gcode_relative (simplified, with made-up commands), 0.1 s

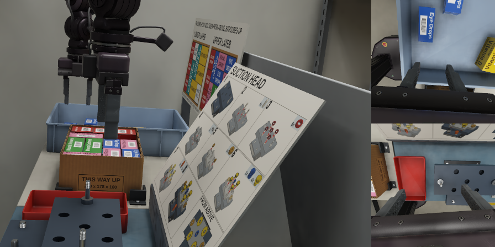R 408 -348 220, 0 0 -100, 0 -100 0, 110. L 393 270 140, 1 1 -100, 99 -10 1, 50. Base. Camera 312 -1156 409, 27 94 -22, 96 -26 9

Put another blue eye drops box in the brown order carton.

T2 G91 G1 X-4.8 Y20.3 Z-3.5
